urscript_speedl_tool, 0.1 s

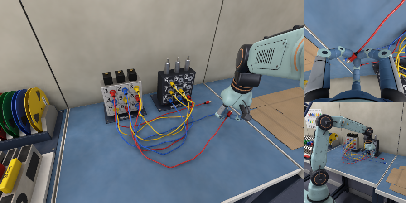R 289 403 425, 8 98 17, -83 -3 56, 9, tips 0 -16 133, 9 7 130, -5 8 130. Base. Head -18 38. Camera 488, 0 62 79, 100 0 0

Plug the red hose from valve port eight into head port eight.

speedl(in_tool([-0.062, 0.118, -0.050, -0.24, -0.22, -0.97]), a=5)
rq_move(255)
set_thumb([0.000, 0.000, 0.000])
set_index([0.000, 0.000, 0.000])
set_middle([0.000, 0.000, 0.000])
set_base([0.000, 0.000, 0.00])
set_head([0.00, 0.00])
